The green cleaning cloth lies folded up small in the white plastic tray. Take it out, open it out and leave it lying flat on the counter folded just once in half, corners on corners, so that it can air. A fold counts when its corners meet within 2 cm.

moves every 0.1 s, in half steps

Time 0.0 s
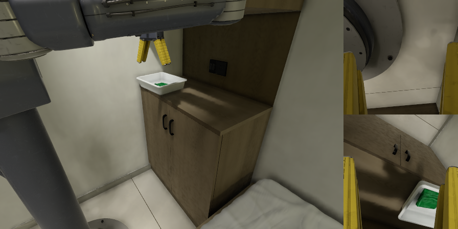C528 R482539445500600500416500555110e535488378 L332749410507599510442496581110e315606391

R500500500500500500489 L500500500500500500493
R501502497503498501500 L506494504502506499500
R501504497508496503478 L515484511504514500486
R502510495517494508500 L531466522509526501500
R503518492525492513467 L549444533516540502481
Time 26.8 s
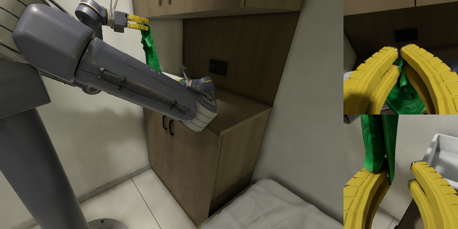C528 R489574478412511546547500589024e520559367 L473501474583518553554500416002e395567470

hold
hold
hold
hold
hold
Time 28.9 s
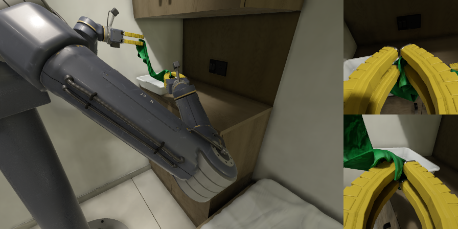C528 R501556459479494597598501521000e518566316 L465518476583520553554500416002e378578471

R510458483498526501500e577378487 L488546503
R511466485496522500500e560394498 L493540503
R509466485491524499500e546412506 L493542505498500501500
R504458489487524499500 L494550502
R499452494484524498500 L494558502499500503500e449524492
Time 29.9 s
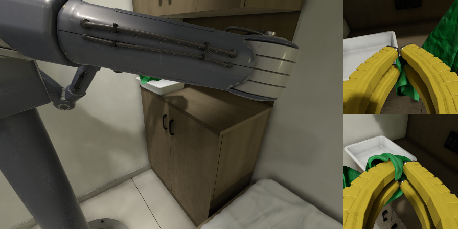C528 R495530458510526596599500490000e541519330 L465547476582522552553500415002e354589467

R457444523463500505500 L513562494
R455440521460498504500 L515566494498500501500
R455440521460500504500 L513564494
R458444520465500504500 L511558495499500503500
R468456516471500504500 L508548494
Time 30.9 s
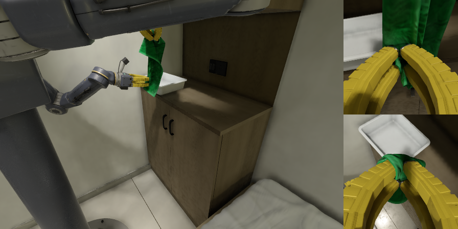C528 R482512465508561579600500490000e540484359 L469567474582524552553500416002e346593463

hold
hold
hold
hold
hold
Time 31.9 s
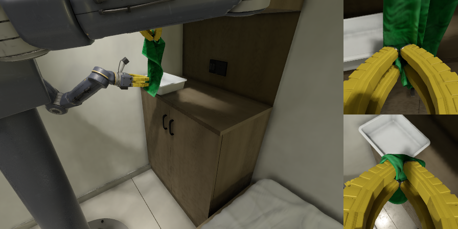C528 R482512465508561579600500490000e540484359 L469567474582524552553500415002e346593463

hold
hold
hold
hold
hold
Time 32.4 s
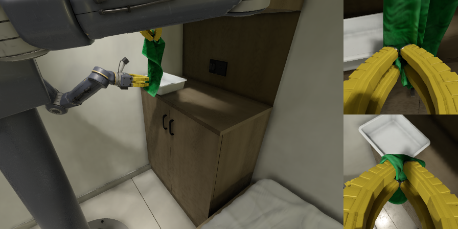C528 R482512465508561579600500490000e540484359 L469567474582524552553500415002e346593463

hold
hold
hold
hold
hold
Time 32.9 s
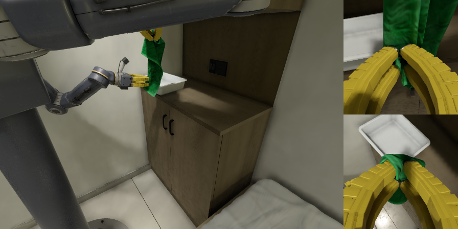C528 R482512465508561579600500490000e540484359 L469567474582524552553500415002e346593463

hold
hold
hold
hold
hold
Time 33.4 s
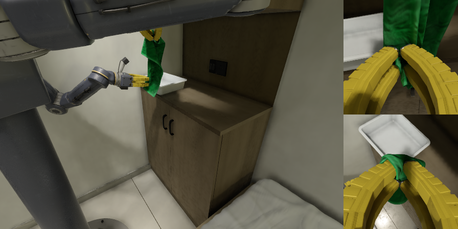C528 R482512465508561579600500490000e540484359 L469567474582524552553500415002e346593463

hold
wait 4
L500500500500500500540
L500500500500500500540
L500500500500500500540
L500500500500500500540
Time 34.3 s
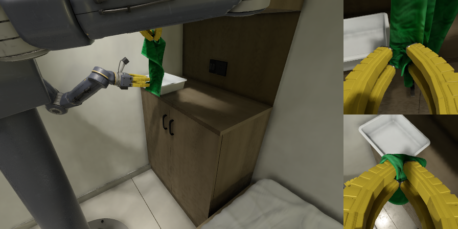C528 R482512465508561579600500490000e540484359 L469567474582524552553500416025e346593463

L500500500500500500535
hold
hold
hold
L500500500500500500504
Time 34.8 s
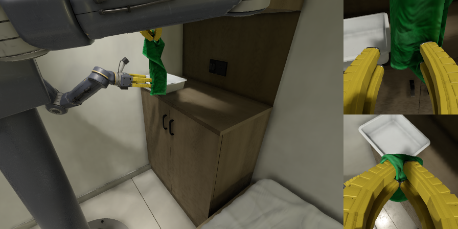C528 R482512465508561579600500490000e540484359 L469567474582524552553500415058e346593463

L499500498
L497502497
L493502494
L488504488501500497500
L481510476502500495500
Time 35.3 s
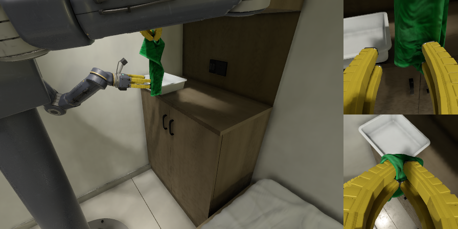C528 R482512465508561579600500490000e540484359 L467568472582523552553500415060e345594462

L472514464505500491500
L463518455508500488500
L458522446509500485500
L458522446509500485500
L464518452510500487500
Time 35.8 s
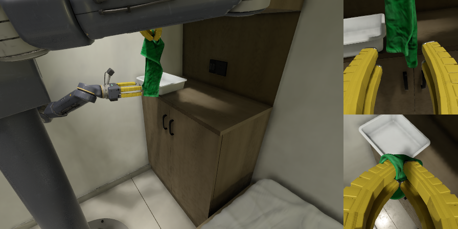C528 R482512465508561579600500490000e540484359 L457573459584510553553500415060e332599452

L476514465507500491500
L487508480504500494500
L494504492
hold
hold
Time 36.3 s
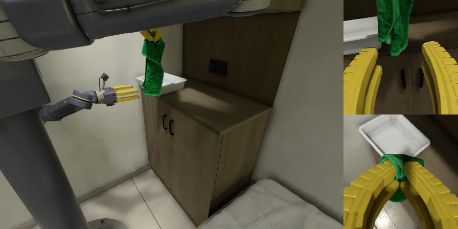C528 R482512465508561579600500490000e540484359 L454575455584505553553500415060e326601447

hold
hold
L501500502
hold
L501500502
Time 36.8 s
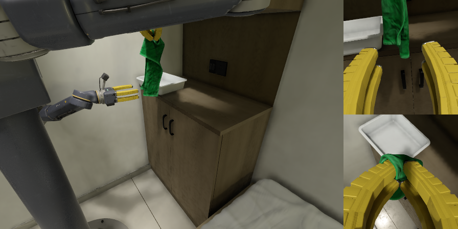C528 R482512465508561579600500490000e540484359 L454575455584505553553500415060e326601448

hold
hold
hold
hold
hold
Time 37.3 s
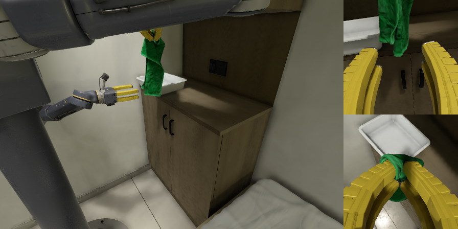C528 R482512465508561579600500490000e540484359 L454575455584505553553500415060e326601448

hold
hold
hold
hold
hold
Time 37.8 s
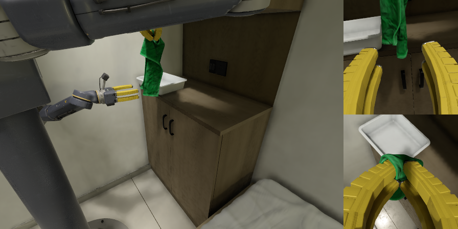C528 R482512465508561579600500490000e540484359 L454575455584505553553500415060e326601448

hold
hold
hold
hold
hold
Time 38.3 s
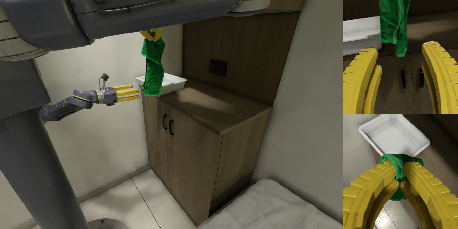C528 R482512465508561579600500490000e540484359 L454575455584505553553500415060e326601448

hold
hold
hold
hold
hold
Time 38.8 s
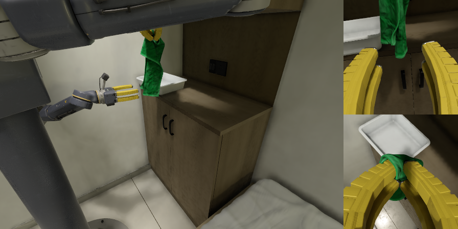C528 R482512465508561579600500490000e540484359 L454575455584505553553500415060e326601448

hold
hold
hold
hold
hold
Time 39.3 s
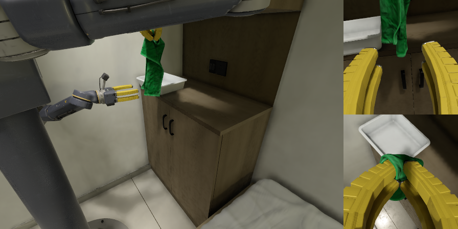C528 R482512465508561579600500490000e540484359 L454575455584505553553500415060e326601448

hold
hold
hold
hold
hold
R499502498496500500500 L497502497
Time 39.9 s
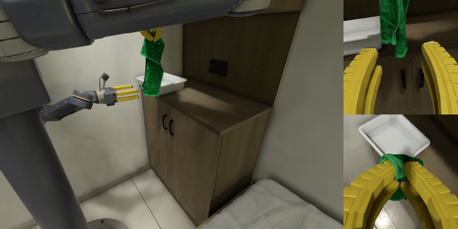C528 R482512465508562578600500490000e540484359 L454575455584505553553500415060e326601448

R498502496491500499500 L495506493
R495504493485498500500 L492510486500498500500
R493506490478498501500 L488512481498496501500
R491510484468498501500 L484516472498496501500
R490512481461496501500 L480520467500496500500
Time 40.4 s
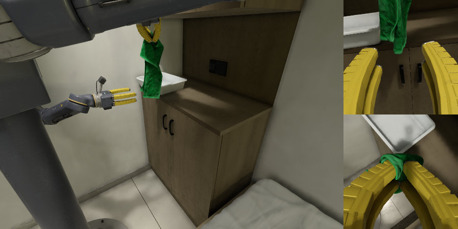C528 R480514462506576564600498492000e538477362 L451578450583506555555500417060e324603442

R489514479455494502500 L478522464501494502500
R487516475453494503500 L481522465499494503500
R486514478455494502500 L483520470
R487512480458494503500 L486516478500498500500
R490510482464494502500 L489510485500498500500
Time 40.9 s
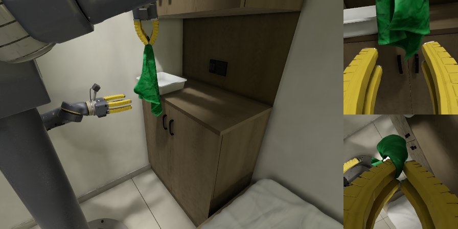C528 R477518456501595530600499499000e532465371 L446583442581507558559500419060e320605433

R492508486472496501500 L494506492500498500500
R495506489481498502500 L498504494
R498504494487498501500
hold
hold
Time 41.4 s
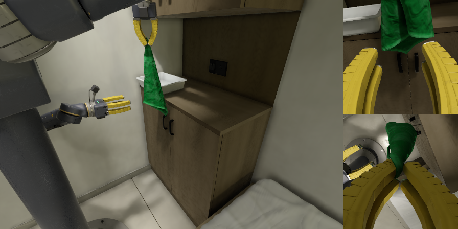C528 R476519454500599517600500501000e529461376 L445584441580507559559500419060e319605431

hold
R499500498
hold
hold
hold
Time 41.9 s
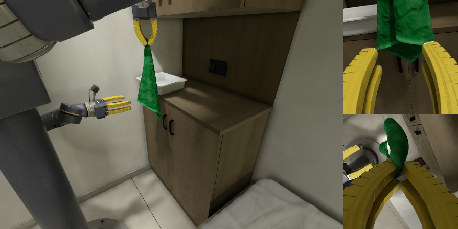C528 R476519454500598517600500501000e529461376 L445584441580507559559500419060e319605431

hold
hold
hold
hold
hold
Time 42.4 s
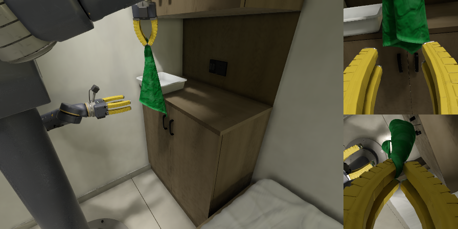C528 R476519454500598517600500501000e529461376 L445584441580507559559500419060e319605431

hold
hold
hold
hold
hold
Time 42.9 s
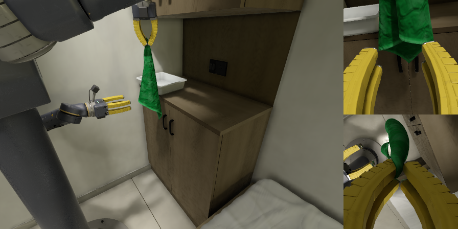C528 R476519454500598517600500501000e529461376 L445584441580507559559500419060e319605431

hold
hold
hold
hold
hold
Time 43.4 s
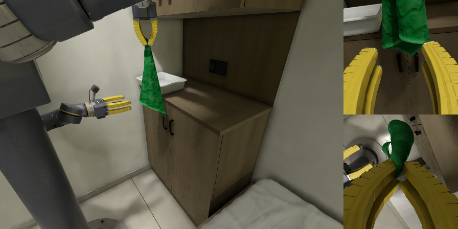C528 R476519454500598517600500501000e529461376 L445584441580507559559500419060e319605431

hold
hold
hold
hold
hold
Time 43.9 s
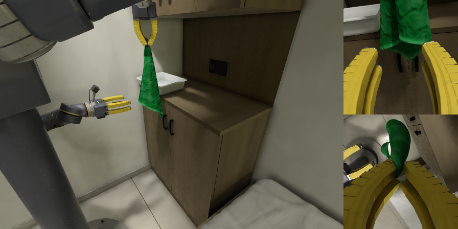C528 R476519454500598517600500501000e529461376 L445584441580507559559500419060e319605431

hold
hold
hold
hold
hold
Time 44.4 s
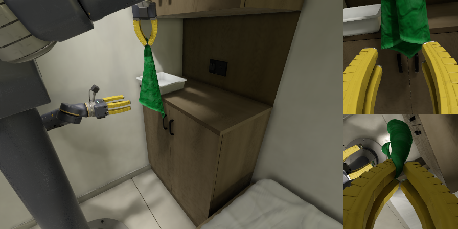C528 R476519454500598517600500501000e529461376 L445584441580507559559500419060e319605431

hold
hold
hold
hold
hold
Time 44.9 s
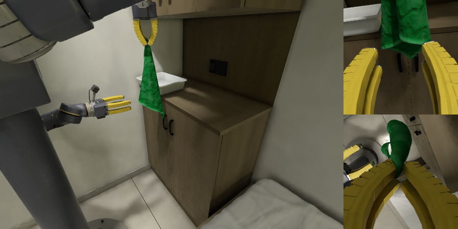C528 R476519454500598517600500501000e529461376 L445584441580507559559500419060e319605431

hold
hold
hold
hold
hold
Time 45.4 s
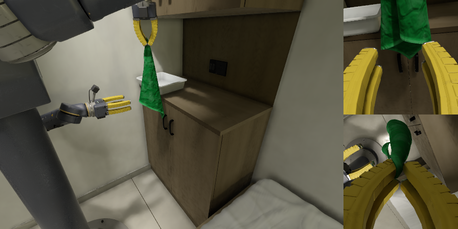C528 R476519454500598517600500501000e529461376 L445584441580507559559500419060e319605431

hold
hold
hold
hold
hold
hold
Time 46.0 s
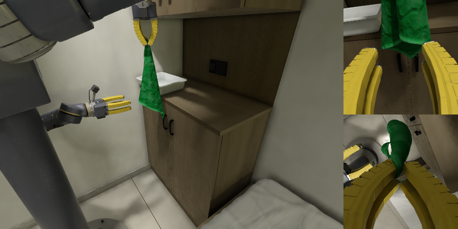C528 R476519454500598517600500501000e529461376 L445584441580507559559500419060e319605431

L501506502504502494496
L500516504507504486500
L498530505516508476500
L500542504521512467500
L502548506525514461491
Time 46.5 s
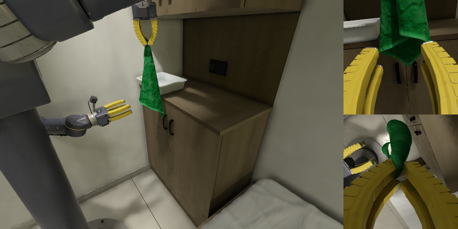C528 R476519454500598517600500501000e529461376 L445591443583484553554499416055e314603435

L506546508527514460490
L513538514526516459500
L519528520524516455500
L527518521522516454500
L528514521521514456500
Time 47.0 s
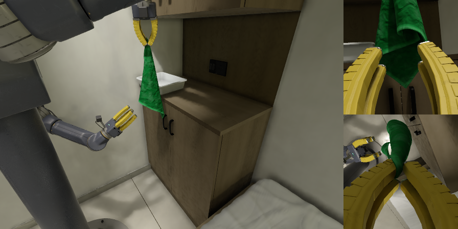C528 R476519454500598517600500501000e529461376 L450599447573441534542500409048e326602444

L522510517514510468500
L514508512508506479500
L506504504504502489500
hold
hold
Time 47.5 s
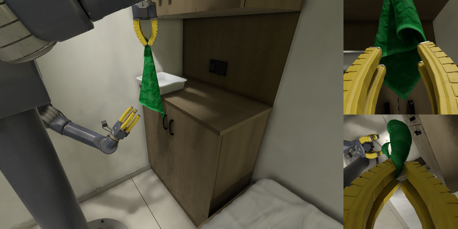C528 R476519454500598517600500501000e529461376 L453600449565429527538500408048e338603444

hold
hold
hold
L511492504500498500491
L524480509500494500484
L540466513500490500500
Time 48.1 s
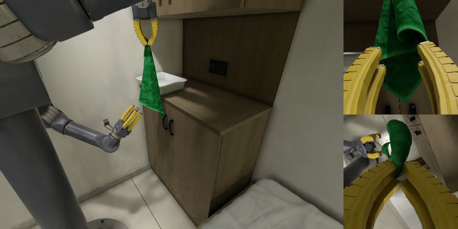C528 R476519454500598517600500501000e529461376 L456598450565429529541500409048e340603444

L548460516498486501482
L548456516498486501500
L543456514500490500500
L532458513
L519460509500498500500
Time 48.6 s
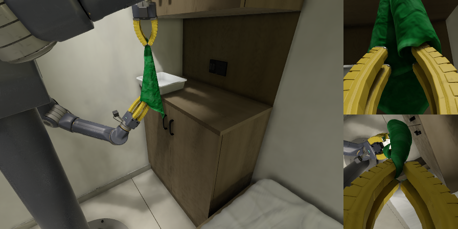C528 R476519454500598517600500501000e529461376 L467586454562429534549500413032e349602444

L511466506
L509476505
L503488503
hold
L500500500
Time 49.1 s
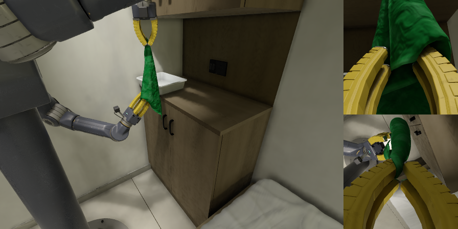C528 R476519454500598517600500501000e529461376 L468582455562429535549500413032e349601446

hold
hold
hold
hold
hold
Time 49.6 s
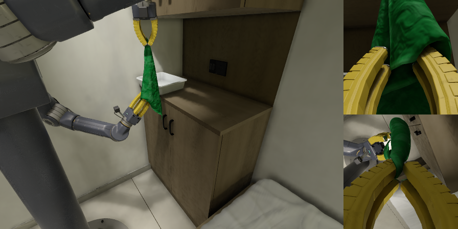C528 R476519454500598517600500501000e529461376 L468582455562429535549500413032e349601446

hold
hold
hold
hold
hold
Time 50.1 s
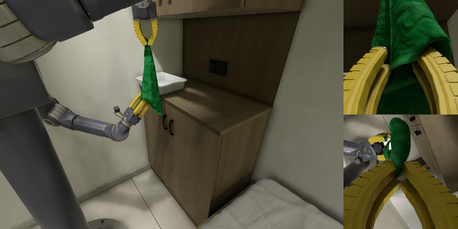C528 R476519454500598517600500501000e529461376 L468582455562429535549500413032e349601446

hold
L500500500500500500490
L500500500500500500490
L500500500500500500490
hold
L500500500500500500490
L500500500500500500490
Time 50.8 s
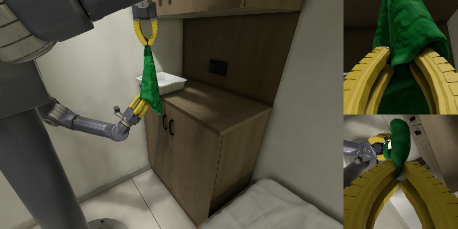C528 R476519454500598517600500501000e529461376 L468582455562429535549500413024e349601446

L500500500500500500490
L500500500500500500490
L500500500500500500492
L500500500500500500494
hold
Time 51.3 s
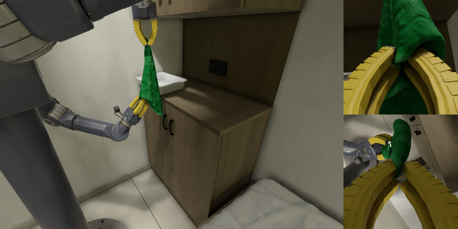C528 R476519454500598517600500501000e529461376 L468582455562429535549500413003e349601446

hold
hold
hold
hold
hold
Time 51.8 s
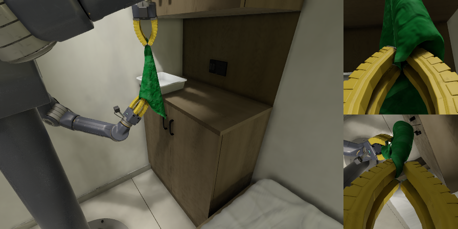C528 R476519454500598517600500501000e529461376 L468582455562429535549500413003e349601446

hold
hold
hold
hold
hold
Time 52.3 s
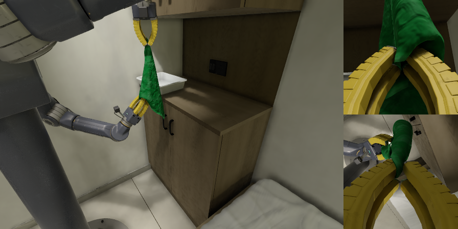C528 R476519454500598517600500501000e529461376 L468582455562429535549500413003e349601446

hold
hold
hold
hold
hold
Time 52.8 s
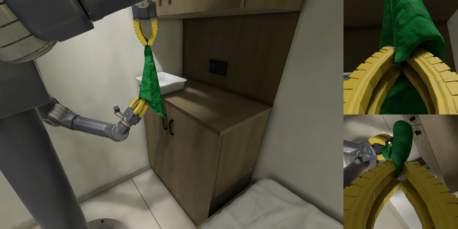C528 R476519454500598517600500501000e529461376 L468582455562429535549500413003e349601446

hold
hold
hold
hold
hold
hold
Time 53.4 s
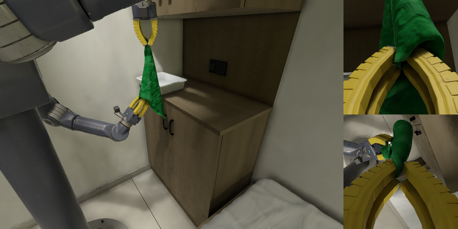C528 R476519454500598517600500501000e529461376 L468582455562429535549500413003e349601446

hold
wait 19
L500500500500500500512
hold
hold
hold
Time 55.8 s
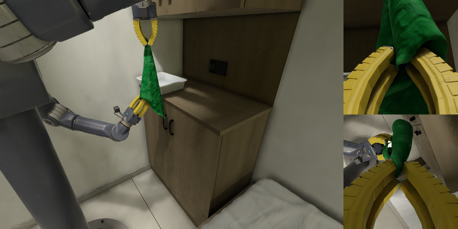C528 R476519454500598517600500501000e529461376 L468582455562429535549500413017e349601446

hold
hold
hold
hold
hold
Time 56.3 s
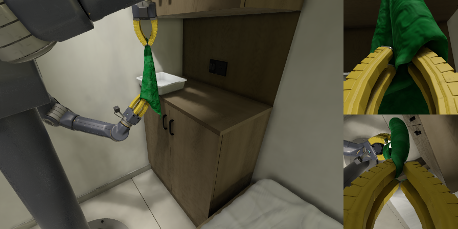C528 R476519454500598517600500501000e529461376 L468582455562429535549500413017e349601446

L497500499498500505500e492498508
L495500498495500509500
L490502498492500517500
L489504496487500521500
L488504497488500518500
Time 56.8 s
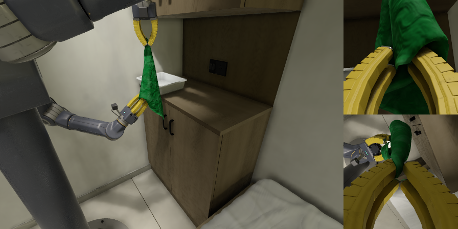C528 R476519454500598517600500501000e529461376 L467582454569439539549500413017e343601447

L492502497493500514500
hold
hold
hold
hold
